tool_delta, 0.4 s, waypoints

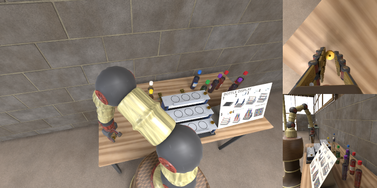R -196 915 343, -1 100 0, 51 1 86, 22. Base. Camera 1713, 0 77 63, 100 0 0

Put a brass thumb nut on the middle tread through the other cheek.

R431577455500500455490 B500500500
